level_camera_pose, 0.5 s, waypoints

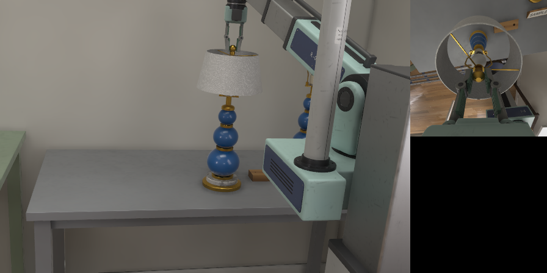R 107 187 1714, 0 100 0, 100 0 5, 24. Base. Camera 1412, 2 29 96, 100 -7 0
R527547679500600500600500505024 B500500500

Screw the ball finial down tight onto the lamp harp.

R527547679500600500536500407000
